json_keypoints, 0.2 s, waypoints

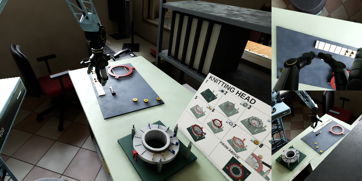R 522 359 109, 0 -1 -100, -31 95 -1, 8, tips 0 -17 176, 30 124 157, 0 14 178, -30 125 157. Base. Camera 476 -516 632, 23 79 -57, 96 -28 0
{"arm": {"points": [521.9, 360.6, 228.9, 526.1, 345.7, 109.1, 517.5, 372.1, 108.7], "thumb": [0.0, -16.7, 176.1], "index": [30.3, 124.4, 157.3], "middle": [0.0, 14.4, 178.3], "ring": [-30.3, 124.7, 157.0]}, "base": [0.0, 0.0, 0.000]}

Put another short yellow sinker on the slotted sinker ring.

{"arm": {"points": [506.7, 428.5, 221.9, 510.3, 413.0, 102.1, 504.0, 440.4, 101.7], "thumb": [0.0, -17.1, 176.0], "index": [30.3, 124.4, 157.5], "middle": [0.0, 13.9, 178.4], "ring": [-30.3, 124.3, 157.1]}}
